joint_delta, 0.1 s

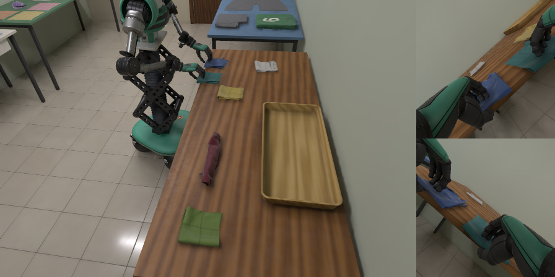R joints -8 49 -58 124 -60 -53 93, 315 -98 785, 50 9 -86, 85 15 51, 26, tips 15 27 125, 21 67 125, 4 67 125, -13 67 122, -28 69 109. L joints -4 54 -54 129 -36 -50 77, 329 106 797, 35 -9 -93, -90 24 -36, 27, tips 15 -27 124, 21 -69 125, 4 -69 125, -13 -67 122, -27 -69 110. Torso joints 301. Base. Camera 609 -1694 1680, -12 74 -66, 99 13 -3

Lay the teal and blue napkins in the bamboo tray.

R501498500497501502501498t500500500i500499500m500497499r500499500l500499500 L528512503533603458442501t500501500i500498500m500500501r500497500l500498500 B500500500
